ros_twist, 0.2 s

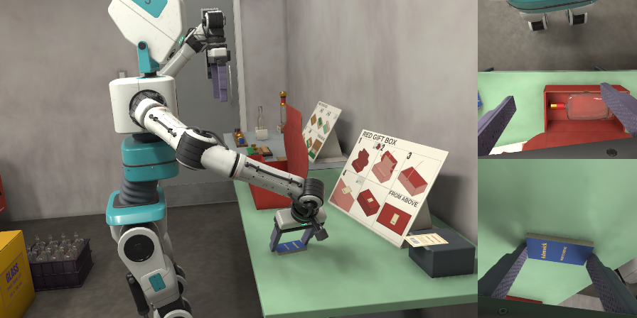R 407 -438 18, -4 61 -79, -100 -7 0, 89. L 303 -33 421, 0 0 -100, 0 100 0, 128. Base. Camera 54 -1516 565, 19 95 -24, 97 -21 -6

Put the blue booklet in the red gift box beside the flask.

right_twist: {linear: {x: -0.001, y: 0.001, z: 0.004}, angular: {x: 0.00, y: 0.00, z: 0.00}}
right_gripper: {position: 0.079}
left_twist: {linear: {x: 0.000, y: 0.000, z: 0.000}, angular: {x: 0.00, y: 0.00, z: 0.00}}
left_gripper: {position: 0.128}
cmd_vel: {linear: {x: 0.000, y: 0.000}, angular: {z: 0.00}}
